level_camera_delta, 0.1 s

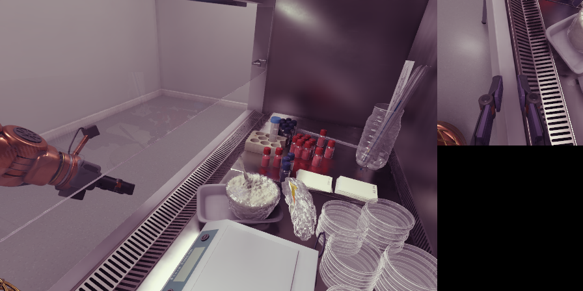R -209 370 476, 56 66 50, 81 -33 -48, 21. Camera 439, 2 46 89, 100 -4 0

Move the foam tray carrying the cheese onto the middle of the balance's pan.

R516496504492517497500
